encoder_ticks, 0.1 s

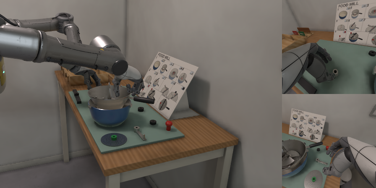R joints 52 105 -63 106 -59 33 -168, 550 -396 238, 0 43 -90, 100 -1 0, 45, tips 14 20 134, 26 81 135, 7 81 136, -11 43 71. L joints 89 42 -91 121 -134 90 -25, 553 66 102, 29 -31 -91, -73 -68 0, 44, tips 14 -21 134, 25 -81 135, 7 -81 135, -11 -43 71. Torso joints 743. Base. Camera 220 -1248 560, 40 85 -34, 91 -41 4
2643,3244,1326,3252,1378,2428,134,45,14,20,134,26,81,135,7,81,136,-11,43,71,3061,2530,1012,3427,521,3076,1759,44,14,-21,134,25,-81,135,7,-81,135,-11,-43,71,743,0,0,2048

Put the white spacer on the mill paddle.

2643,3244,1326,3252,1378,2428,134,45,14,20,134,26,82,135,7,81,136,-11,44,71,3024,2519,995,3426,465,3078,1801,44,14,-21,134,25,-81,135,6,-81,135,-11,-43,71,743,0,0,2048
